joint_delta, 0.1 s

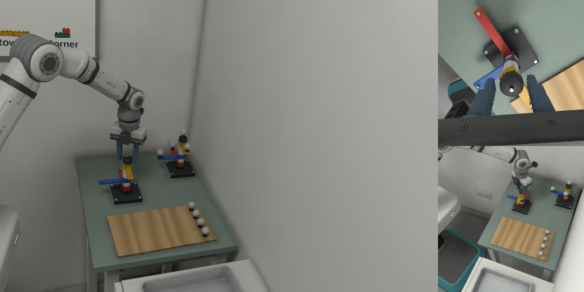R joints -44 35 92 0 53 153, 475 399 156, 0 0 -100, 95 -33 0, 43. Torso joints 492. Camera 438 -899 968, 23 84 -49, 97 -18 14

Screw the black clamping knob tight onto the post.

R499500500498499212500
